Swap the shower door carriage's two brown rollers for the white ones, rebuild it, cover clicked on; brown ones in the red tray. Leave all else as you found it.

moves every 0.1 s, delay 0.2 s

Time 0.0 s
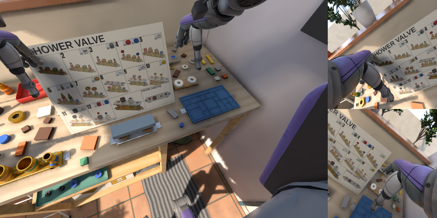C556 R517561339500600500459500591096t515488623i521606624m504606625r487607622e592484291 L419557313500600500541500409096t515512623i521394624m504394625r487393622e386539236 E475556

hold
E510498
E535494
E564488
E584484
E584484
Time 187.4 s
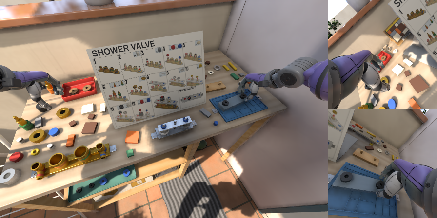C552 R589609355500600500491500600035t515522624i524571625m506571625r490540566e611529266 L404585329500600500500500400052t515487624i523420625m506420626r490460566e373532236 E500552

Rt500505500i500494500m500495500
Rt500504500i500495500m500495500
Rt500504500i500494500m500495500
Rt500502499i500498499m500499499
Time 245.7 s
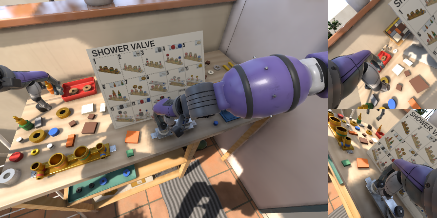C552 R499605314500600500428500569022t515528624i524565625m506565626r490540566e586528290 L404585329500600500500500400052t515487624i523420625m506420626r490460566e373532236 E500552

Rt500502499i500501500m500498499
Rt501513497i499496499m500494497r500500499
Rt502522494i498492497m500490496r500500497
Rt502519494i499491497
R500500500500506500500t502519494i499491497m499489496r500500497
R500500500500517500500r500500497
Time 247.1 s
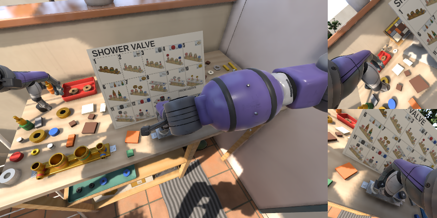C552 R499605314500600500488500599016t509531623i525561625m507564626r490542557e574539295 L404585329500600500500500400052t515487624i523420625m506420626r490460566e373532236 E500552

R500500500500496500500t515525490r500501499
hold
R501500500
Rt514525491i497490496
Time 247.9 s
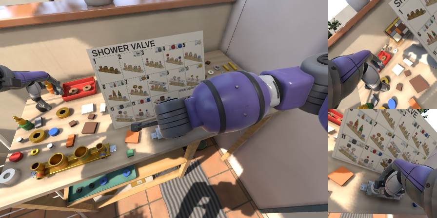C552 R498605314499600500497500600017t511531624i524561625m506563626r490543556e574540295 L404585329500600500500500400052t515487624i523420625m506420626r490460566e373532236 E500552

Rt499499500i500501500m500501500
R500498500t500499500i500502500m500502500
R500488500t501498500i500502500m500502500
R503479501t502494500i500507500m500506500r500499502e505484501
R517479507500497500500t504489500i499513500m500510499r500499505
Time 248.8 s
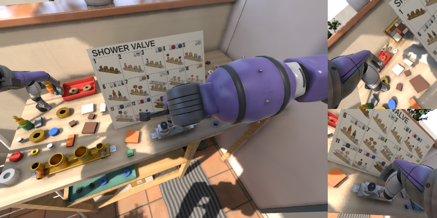C552 R508596318499600500493500600046t514516624i524577625m506578625r490540561e587533289 L404585329500600500500500400052t515487624i523420625m506420626r490460566e373532236 E500552

R547500522500494500500e535492470
R548500522500494500500
R548500522500493500500
R549500522500493500500
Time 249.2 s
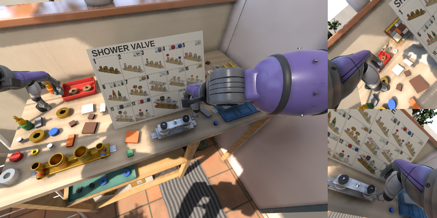C552 R528596327500600500483500599056t514512624i524582625m506583625r490540565e604529275 L404585329500600500500500400052t515487624i523420625m506420626r490460566e373532236 E500552

R547500521500494500500
R547500521500494500500e514494480
R548500522500493500500e510492485
R548500522501493499500
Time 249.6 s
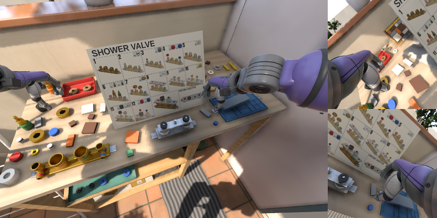C552 R549596336500600499473501596056t514512624i524582625m506583625r490540566e612527265 L404585329500600500500500400052t515487624i523420625m506420626r490460566e372532236 E500552

R548503522501493499500
R544509520500493499500
R538517517500494500500
R523522511500496500500
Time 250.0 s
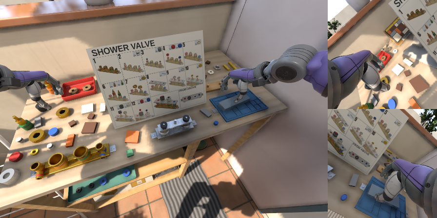C552 R570597346500600500463500593056t514512624i524582625m506583625r490540566e614527261 L404585329500600500500500400052t515487624i523420625m506420626r490460566e372532236 E500552

R509522504
R502513501501499499500
hold
hold
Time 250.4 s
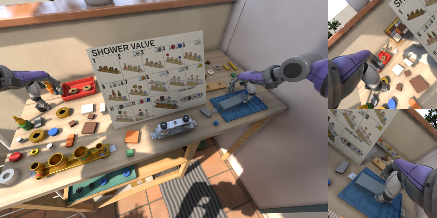C552 R578605349500600499459501591056t514512624i524582625m506583625r490540566e613530263 L404585329500600500500500400052t515487624i523420625m506420626r490460566e372532236 E500552

hold
hold
hold
hold
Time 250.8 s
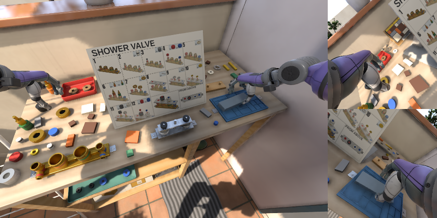C552 R579606349500600500458500591056t514512624i524582625m506583625r490540566e613530263 L404585329500600500500500400052t515487624i523420625m506420626r490460566e373532236 E500552

R500508500t501502500i500498500m500498500
R500516500t501506500
R500519500t501501500
R500516500
R500510500
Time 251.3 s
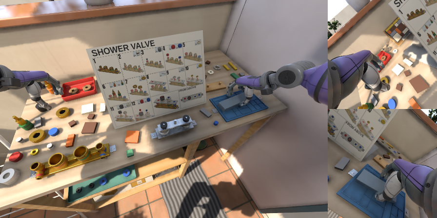C552 R579611349500600500458500591051t515515624i524580625m506581625r490540566e612533264 L404585329500600500500500400052t515487624i523420625m506420626r490460566e372532236 E500552

hold
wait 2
Rt500505500i500495500m500495500
hold
Ri500495500
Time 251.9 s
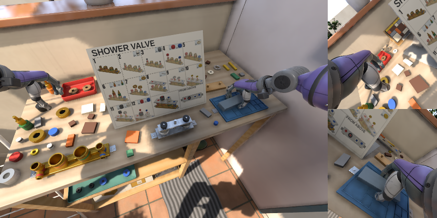C552 R579614350501600500459500591052t515513624i524580625m506581625r490540566e612534265 L404585329500600500500500400052t515487624i523420625m506420626r490460566e373532236 E500552

Rt500504500i500496500m500496500
Ri500496500m500496500
Rt500503500i500496500m500496500
Rt500498500i500501500m500499500
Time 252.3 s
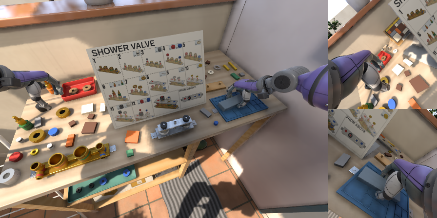C552 R579613350501600500459500591041t515519624i524574625m506575625r490540566e612534265 L404585329500600500500500400052t515487624i523420625m506420626r490460566e373532236 E500552

Rt501515498i499494499m500494499r500500499
Rt502530492i498486497m500487496r500500497
Rt504542485i498480495m500481493
R500495500t504539485i498480494r500500497e500495501
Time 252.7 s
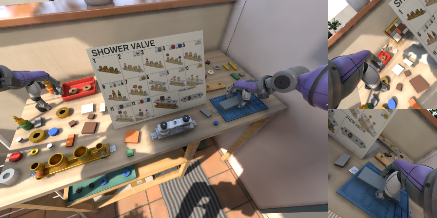C552 R579613350501600500459500591037t515521624i523573625m506573625r490540565e612534265 L404585329500600500500500400052t515487624i523420625m506420626r490460566e373532236 E500552

R500485500t504540484i498477493m499479492r500500497e502491498
R500476500e504490495
R500474500499500500500r500500497e504491494
R494471497r500501497e504489494
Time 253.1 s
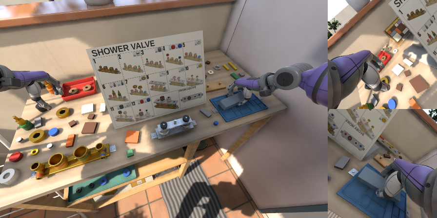C552 R579608349501600500459500591036t515522624i524572625m506573625r490540561e612531264 L404585329500600500500500400052t515487624i523420625m506420626r490460566e373532236 E500552

R483468493500501500500e504486494
R471473487
R462484482500502500500i498478494r500501498
R456493479
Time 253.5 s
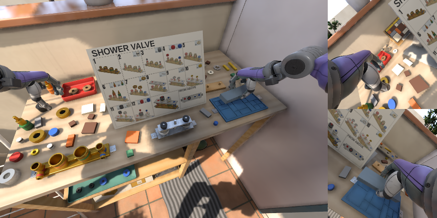C552 R572596346501600500459500591036t515522624i524572625m506572625r490541558e614526261 L404585329500600500500500400052t515487624i523420625m506420626r490460566e373532236 E500552

R454498478499502501500
R452500478r500502499e492499513
R453500478e490500515
R453500478500502500500e489501517
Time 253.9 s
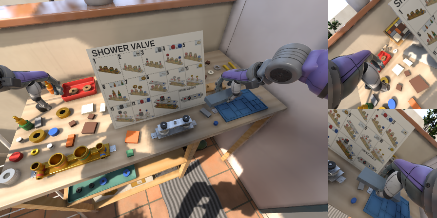C552 R549594336500600499462501592036t515522624i524572625m506573625r490543556e613525264 L404585328500600500500500400052t515487624i523420625m506420626r490460566e372531236 E500552

R454500479e486502520
R453501477499502500500e481503524
R453499478e477503526
R454502478500502501500e474504527
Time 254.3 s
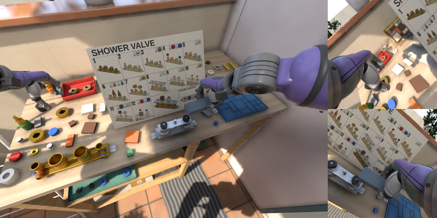C552 R529594327500600500465501594036t515522624i524572625m506573625r490544556e606526273 L404585329500600500500500400052t515487624i523420625m506420626r490460566e372532236 E500552

R456504479
R462507482500501500500
R476511489
R487511494
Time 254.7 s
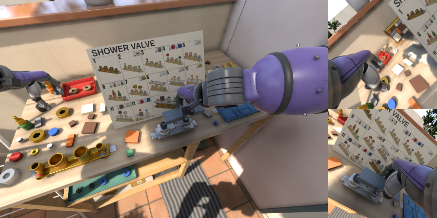C552 R513595319500600500467500594036t515522624i524572625m506573625r490544556e594529284 L404585329500600500500500400052t515487624i523420625m506420626r490460566e373532236 E500552

R496506497
R499501499
hold
R500500500500501500500
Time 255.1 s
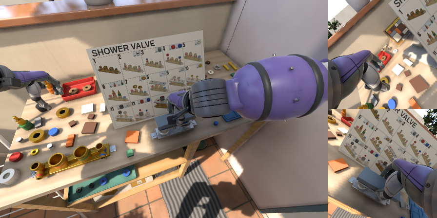C552 R509598318500600500467500594036t515522624i524572625m506573625r490544556e591531286 L404585329500600500500500400052t515487624i523420625m506420626r490460566e372532236 E500552

hold
hold
hold
R500500500500499500500
R500502501500498500500
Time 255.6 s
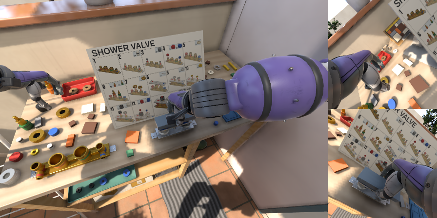C552 R509598318500600500468500595036t515522624i524572625m506573625r490544556e591532286 L404585329500600500500500400052t515487624i523420625m506420626r490460566e373532236 E500552

R500504501
R500505500
R500505500
R500505500
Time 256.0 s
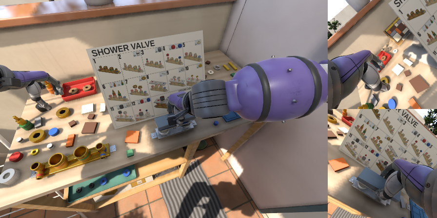C552 R509600318500600499466500594036t515522624i524572625m506573625r490544556e591532286 L404585329500600500500500400052t515487624i523420625m506420626r490460566e372532236 E500552

R500506500
R500506500
R500505500
R500505500
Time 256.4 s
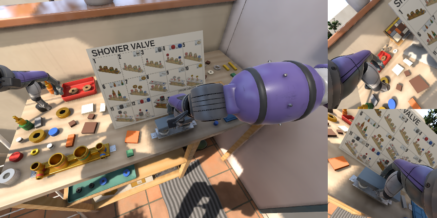C552 R509602318500600500466500594036t515522624i524572625m506573625r490544556e591534286 L404585329500600500500500400052t515487624i523420625m506420626r490460566e373532236 E500552

R500506500
R500506500
R500507500e498500501
R500509500
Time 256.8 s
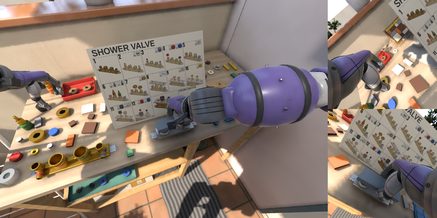C552 R509604318500600500466500594036t515522624i524572625m506572625r490544556e591535286 L404585329500600500500500400052t515487624i523420625m506420626r490460566e372532236 E500552

R500511500
R501513500
R501515499
R501517499
